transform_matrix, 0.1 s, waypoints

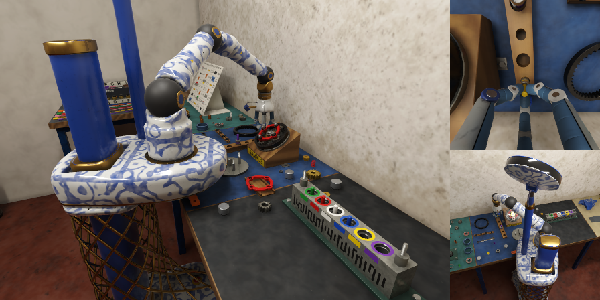R 417 439 71, 0 0 -100, 18 98 -1, 5, tips 0 -11 146, 9 5 146, -10 5 146. Base. Camera 219 -753 509, 1 91 -41, 100 -2 -4
matrix: -0.983 0.183 -0.004 0.417 0.183 0.983 -0.005 0.439 0.003 -0.005 -1.000 0.071; gripper: 0.005; thumb: 0.000 -0.011 0.146; index: 0.009 0.005 0.146; middle: -0.010 0.005 0.146
base: 0.000 0.000 0.000

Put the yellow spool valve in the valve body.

matrix: -0.983 0.184 -0.007 0.417 0.184 0.983 -0.001 0.435 0.006 -0.002 -1.000 0.114; gripper: 0.000; thumb: 0.000 -0.001 0.141; index: -0.004 -0.003 0.138; middle: 0.003 -0.002 0.138
